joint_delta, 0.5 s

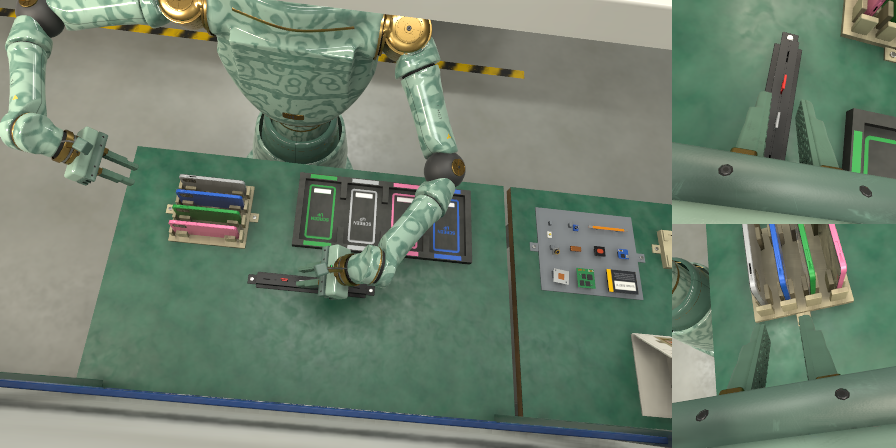R joints 68 81 -58 102 -80 93 -105, 440 -330 148, -3 71 -71, 100 4 0, 28. L joints 72 30 -57 73 -107 85 -82, 606 91 77, 3 -70 -71, -100 -4 0, 24. Torso joints 248. Base. Camera 862 115 1131, -35 3 -94, -12 99 8

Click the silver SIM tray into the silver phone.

L491498498494499491495500 B500500500
